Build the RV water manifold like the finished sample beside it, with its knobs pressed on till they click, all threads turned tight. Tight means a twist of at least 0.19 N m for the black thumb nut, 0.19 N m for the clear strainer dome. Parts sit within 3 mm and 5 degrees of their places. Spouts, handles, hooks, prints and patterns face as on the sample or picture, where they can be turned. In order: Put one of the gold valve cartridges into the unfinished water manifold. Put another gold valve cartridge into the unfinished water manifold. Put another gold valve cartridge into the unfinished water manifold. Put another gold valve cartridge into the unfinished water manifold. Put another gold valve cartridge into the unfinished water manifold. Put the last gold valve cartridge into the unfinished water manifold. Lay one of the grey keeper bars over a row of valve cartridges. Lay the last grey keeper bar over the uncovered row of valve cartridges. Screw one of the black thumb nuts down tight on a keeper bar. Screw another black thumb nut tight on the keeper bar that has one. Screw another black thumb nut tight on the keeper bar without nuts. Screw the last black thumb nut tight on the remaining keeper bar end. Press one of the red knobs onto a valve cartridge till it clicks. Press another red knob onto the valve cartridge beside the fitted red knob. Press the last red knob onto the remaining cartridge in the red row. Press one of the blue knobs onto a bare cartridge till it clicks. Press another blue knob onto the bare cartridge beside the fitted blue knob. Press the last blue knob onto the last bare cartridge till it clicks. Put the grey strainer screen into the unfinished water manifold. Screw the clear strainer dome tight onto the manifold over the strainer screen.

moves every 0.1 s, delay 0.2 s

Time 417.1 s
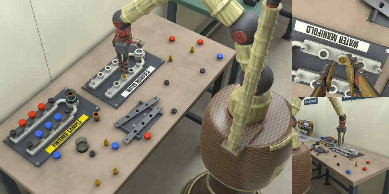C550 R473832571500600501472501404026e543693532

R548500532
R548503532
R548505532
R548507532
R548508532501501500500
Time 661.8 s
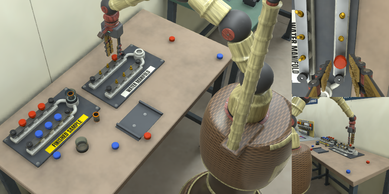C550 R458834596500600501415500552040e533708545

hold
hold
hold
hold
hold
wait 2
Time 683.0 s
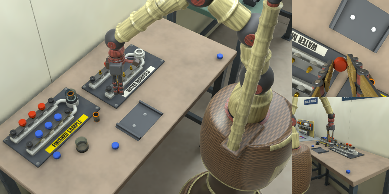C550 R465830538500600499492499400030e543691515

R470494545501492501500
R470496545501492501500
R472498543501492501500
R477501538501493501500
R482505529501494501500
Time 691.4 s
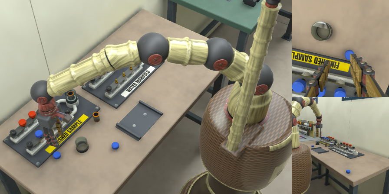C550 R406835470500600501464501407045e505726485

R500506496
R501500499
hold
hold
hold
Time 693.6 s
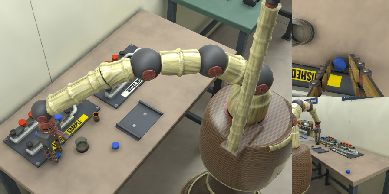C550 R404854465500600500462500408034e500740481

hold
hold
R502490500
R502482501
R505473506
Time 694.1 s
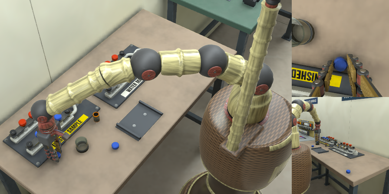C550 R404854465500600500462500408030e500740481

R510469513500499500500
R517468524
R524472535500498500500
R528478542
R529482543500498499500
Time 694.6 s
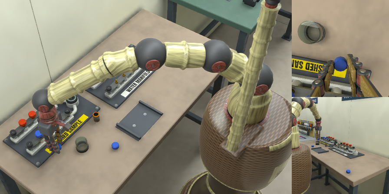C550 R407842470499600500462500407030e504728484

R530485543501498499500
R530487544501498499500
R530489545501498499500
R530491545500497499500
R531492545
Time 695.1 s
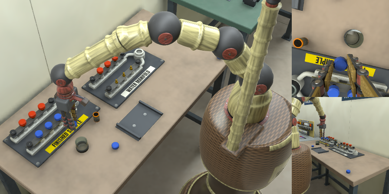C550 R422833493499600500466500406030e516711496

R530492545500498500500
R530493545501498500500
R530494545501498500500
R531495545501498499500
R530496546501498499500
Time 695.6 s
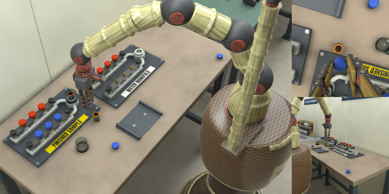C550 R437830517499600499470499405030e526701507

R530496546501498500500
R530497545500498500500
R531497545500497500500
R530498545
R530499545501498499500
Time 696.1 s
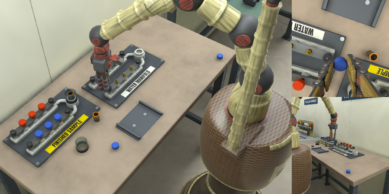C550 R453828541499600500473499404030e536696518

R530500545501498499500
R530501545501498500500
R530502544501498500500
R527503539501498500500
R522504533501498499500
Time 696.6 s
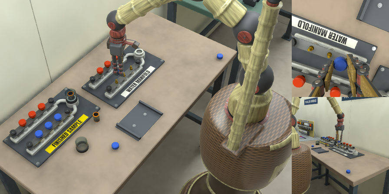C550 R468829565499600500477499403030e543694528

R516505523
R510505514
R505502506
R502499502
R501498500500500501500
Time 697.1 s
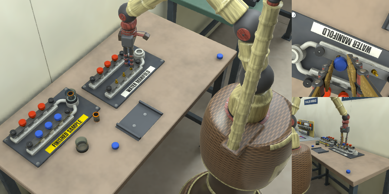C550 R478832580500600500480500402030e546695535

hold
hold
R501502500
R501505500
R501507500
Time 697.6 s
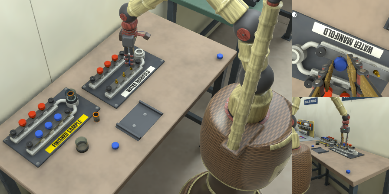C550 R479832581500600500480500402030e546695535

R501507500
R502507500
R502506500
R502503499
hold
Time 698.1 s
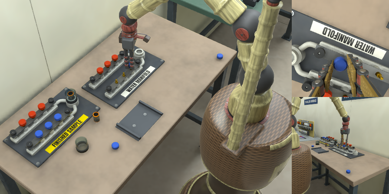C550 R478837581499600500480500402030e545697537

hold
R502500500500500500510
hold
hold
hold
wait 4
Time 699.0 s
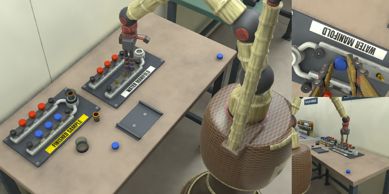C550 R478837581500600500480500402030e544697537

hold
hold
R501496500
R502492500
R502488500
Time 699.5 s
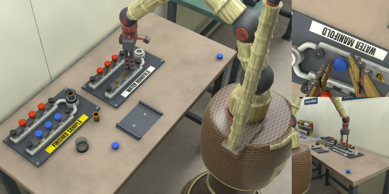C550 R479838581500600500480500402040e544697537

R502487499
R502490500
hold
R501498500
R501498500500500500472
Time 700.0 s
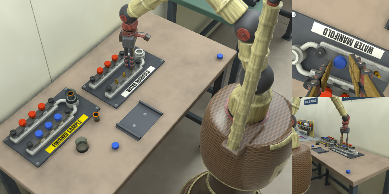C550 R479833581499600500480500402040e546695536

R501498500
hold
hold
hold
hold
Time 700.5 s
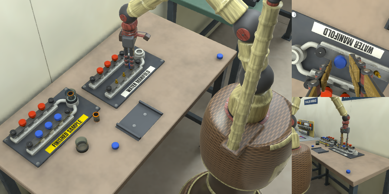C550 R479833581500600500480500402039e546695536

hold
hold
hold
hold
hold
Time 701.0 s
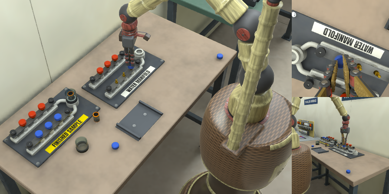C550 R479833581500600500480500402012e546695536

R501501500
R501504500
R502504500
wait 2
R502504500
R503508499
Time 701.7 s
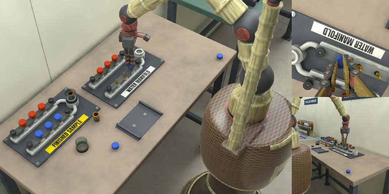C550 R478834581499600500480500402012e546696536

R503512499
R503515499
hold
hold
R502507500
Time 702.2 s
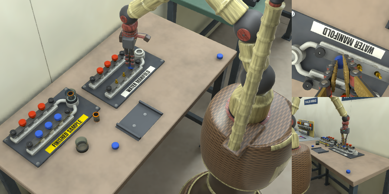C550 R479835581499600501480500402012e545696536

R502499500
R503492501
R507486501500499501533
R520483503
R533484508
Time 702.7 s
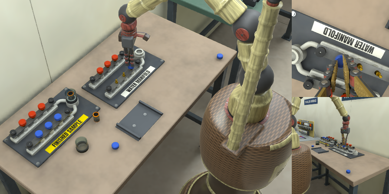C550 R478834581500600500480500402012e545696536

R545489513500499500500
R552494516500498500500
R555498517500497499500
R556500517500497499500
R556501517
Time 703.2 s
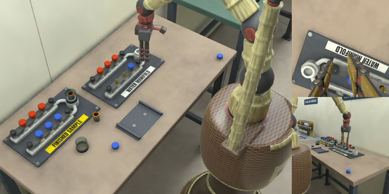C550 R499828587499600500483500402037e558689535

R556502517500498499500
R556503517500498499500
R556504517500498499500
R556504517501498499500
R556505516501497499500
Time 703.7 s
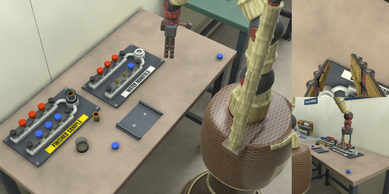C550 R528830596499600499487499401045e571685537

R556505517
R556506517500498499500
R555506517500498499500
R555507516500498499500
R555508516501498499500
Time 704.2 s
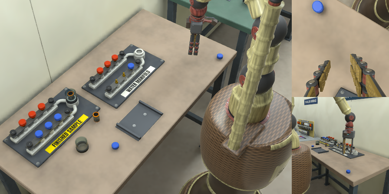C550 R557833605499600500491499400045e583684540

R554508516501498499500
R549508515501498499500
R542508513500498499500
R530507509
R519506506
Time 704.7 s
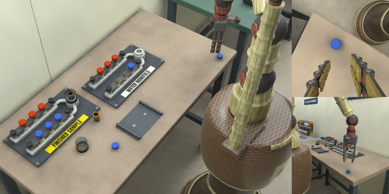C550 R585838613498600500495500400045e594686547

R509503502
hold
R500498499501499499500
hold
hold
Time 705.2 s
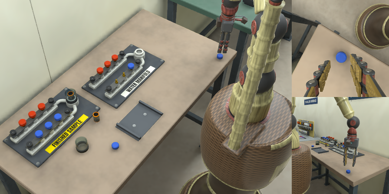C550 R592840615499600500495500400045e598688550

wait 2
R499498498
R499498497
hold
R500499498
hold
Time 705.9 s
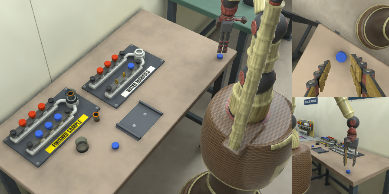C550 R592840615500600500496500400045e597688550

hold
R500506498
R500514498
R500522498
R500525499500501500460
R500522499500501500460
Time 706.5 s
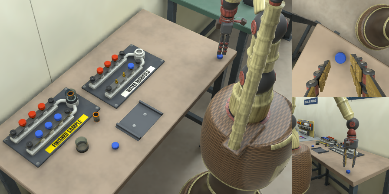C550 R591844614500600500496500400045e597690552

R500515498501500500460
R501506498
hold
R500498499500500500460
R500499499500500500465
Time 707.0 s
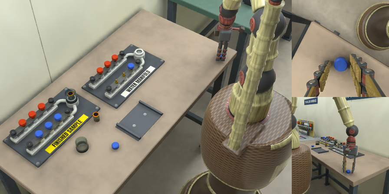C550 R591854614500600500496500400042e597695558

R500499499
hold
hold
hold
R499492498
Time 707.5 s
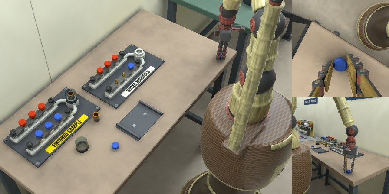C550 R592854614500600500496500400030e597695558

R497485498
R489480495
R478479490500499500500
R465480485500498500500
R456481482500498500500
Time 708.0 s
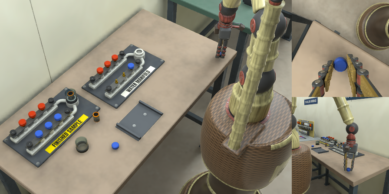C550 R590849614500600500496500400030e596692555

R452483481499498501500
R451484480499497501500
R450486480
R450487480500498501500
R449488480500497501500
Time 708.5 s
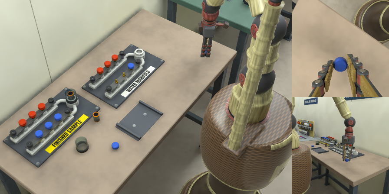C550 R567840605501600500499500400030e587687545

R449488479
R449488480499498501500
R449489480499497502500
R449491480499497501500
R449491480500498501500
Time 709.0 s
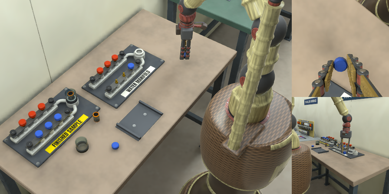C550 R540834595501600501503501400030e577685538

R449491481500498501500
R449492481499497502500
R449493481499497501500
R449493481
R449494480500498501500
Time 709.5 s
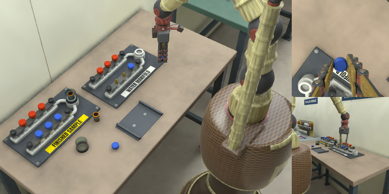C550 R513830585501600501508500400030e566685533

R449495480500497501500
R450497481499497501500
R452498482499498501500
R459502485499498501500
R467504488
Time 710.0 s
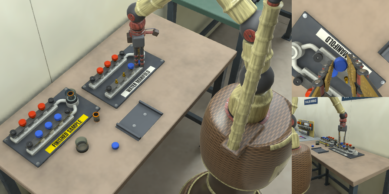C550 R485828575501600501513501401030e552690531

R481507493500499502500
R492509497
hold
R502501500
hold
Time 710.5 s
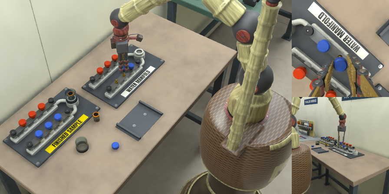C550 R470832570500600500515500401030e543695530

hold
hold
R501498500
hold
R502498501
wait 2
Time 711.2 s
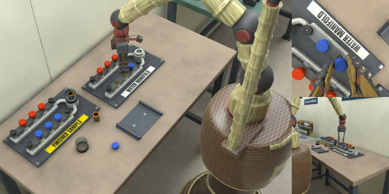C550 R470832570500600500515500401030e542695530

hold
R502501500
R502505500
R502508500
R501508500
R502507500
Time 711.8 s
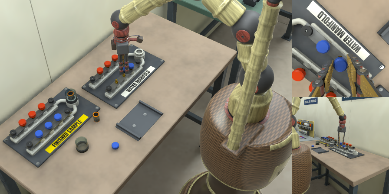C550 R470834570500600500515500401030e542696531

R502506500
hold
hold
R502500500500500500510
hold
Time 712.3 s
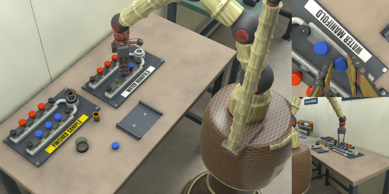C550 R470837570499600500515500401030e541698532

hold
hold
hold
hold
R501497500
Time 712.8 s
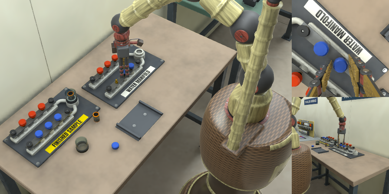C550 R470838570500600500515500401040e540698532

R501493500
R501489500
R501487500
R501488500
R501492500
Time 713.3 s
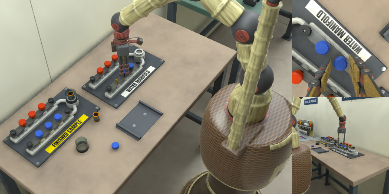C550 R470835570499600500515500401040e541697531

hold
hold
R502498500500500500472
R502498500
hold
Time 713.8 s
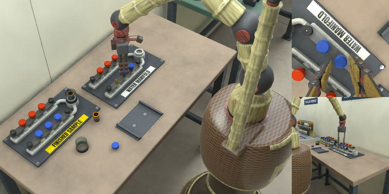C550 R470833570500600500515500401040e542696531

hold
hold
hold
hold
hold
hold
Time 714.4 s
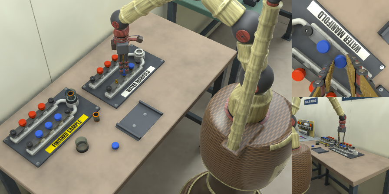C550 R470833570500600500515500401024e542696531

hold
hold
R501502500
R501505500
hold
hold
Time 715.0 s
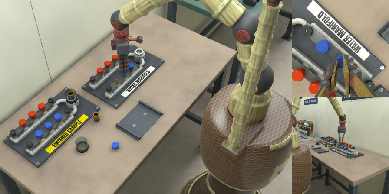C550 R470834570500600500515500401012e542696531

R502500500
hold
R502501500
R502504500
R503508499
R503511499
R503514499
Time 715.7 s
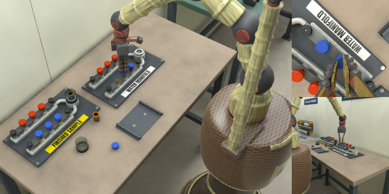C550 R470834570499600500515500401012e541697531

R503515499
hold
hold
R502506500
R502499500
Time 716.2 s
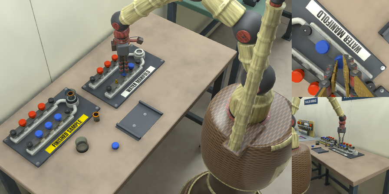C550 R470835570499600500515500401012e541697532

R502491499
R502485495500499501533
R502481483
R502484468500498500500
R500489455501497500500
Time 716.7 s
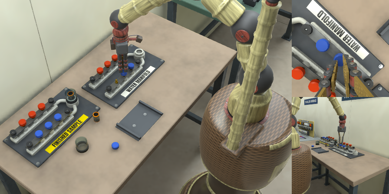C550 R470832569500600500515500401012e542695530

R498495447500496500500
R497499444500495500500
R497501444499495500500
R498503444499496500500
R498504444499496500500
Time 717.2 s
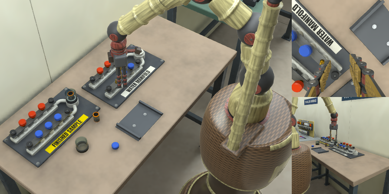C550 R468828543500600501522501402045e545690518

R498505443499496500500
R498506443499495500500
R498507443499495500500
R498507444499496500500
R498508444499496500500
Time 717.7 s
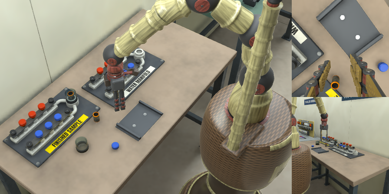C550 R466832513500600501530501405045e544690505

R497509445499496501500
R497510450499496501500
R498509457499496500500
R500508469
R500506481
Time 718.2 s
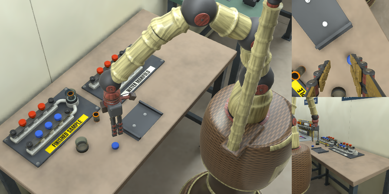C550 R464837484499600501536501407045e540693493

R501504492
R501501498499499500500
hold
hold
R501506500
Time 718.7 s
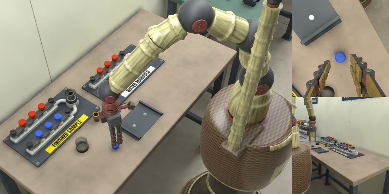C550 R464840477500600500539500408045e537695488

R501514500
R501523501
R500525501500500501460
R501522500500500501460
R502515500500500501460
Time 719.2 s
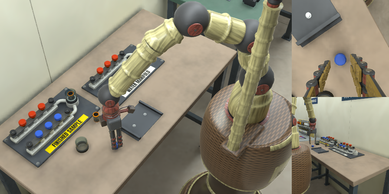C550 R463848477500600500538500408045e534698488

R502507500
hold
R501497500500500500460
hold
R501498500
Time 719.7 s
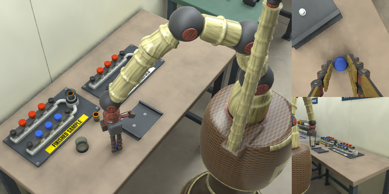C550 R463854477499600500538501408031e531702487

hold
hold
R502491501
R502483503
R501477513
